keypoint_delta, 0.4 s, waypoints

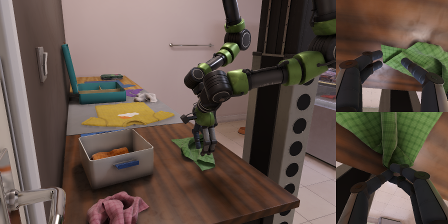R 170 381 1014, 0 100 0, -76 0 65, 0, tips 0 -6 142, 12 5 146, -12 -2 143. L 120 353 772, 0 100 0, -36 0 93, 36, tips 0 27 146, 12 -26 147, -12 -26 147. Base. Camera 425, 0 28 96, 100 -1 0

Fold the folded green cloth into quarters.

R509507499499500500499500501t500522486i500480489m500487492 L500500500499500504502500496t500500500i500500500m500500500 B500500500
